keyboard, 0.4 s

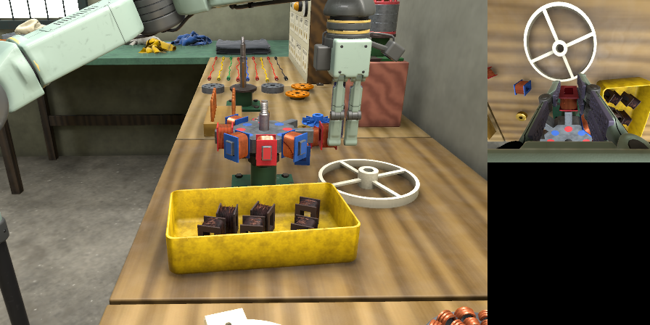R 155 218 659, 0 100 0, 0 0 -100, 29. Base. Camera 328, 0 38 92, 100 1 0

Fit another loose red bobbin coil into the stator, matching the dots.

> a12 f1 w1 q1 x9
